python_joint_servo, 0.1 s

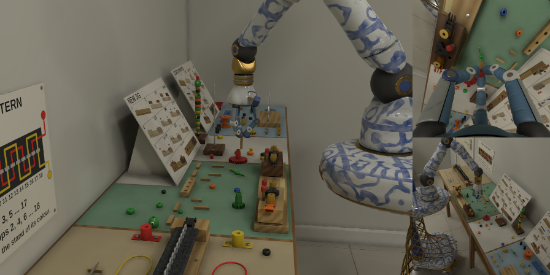R joints -15 31 -43 115 30 45 -45, 451 -140 144, 1 0 -100, 100 -1 1, 7, tips 0 -11 146, 10 5 146, -11 6 146. Torso joints 567. Base. Camera 349 1173 503, 15 -95 -27, -99 -16 -1
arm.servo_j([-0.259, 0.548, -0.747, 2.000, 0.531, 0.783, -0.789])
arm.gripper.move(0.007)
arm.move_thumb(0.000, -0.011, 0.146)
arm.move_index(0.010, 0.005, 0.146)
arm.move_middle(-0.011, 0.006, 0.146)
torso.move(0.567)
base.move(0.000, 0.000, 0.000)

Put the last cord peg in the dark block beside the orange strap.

arm.servo_j([-0.228, 0.471, -0.813, 2.111, 0.496, 0.756, -0.891])
arm.gripper.move(0.000)
arm.move_thumb(0.000, 0.001, 0.140)
arm.move_index(-0.006, -0.003, 0.136)
arm.move_middle(0.005, -0.002, 0.137)
